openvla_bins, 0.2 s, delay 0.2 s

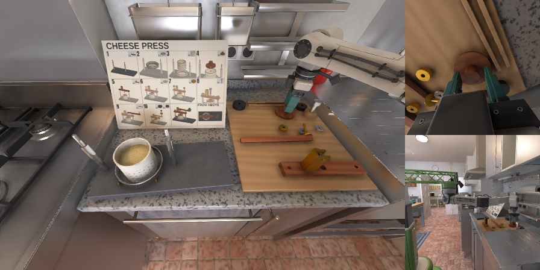R 350 -121 593, 0 67 74, 33 -70 63, 46. Base. Head -14 48. Camera 414, 0 -67 -74

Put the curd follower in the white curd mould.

128 128 128 127 128 128 126 128 128 128 128 128
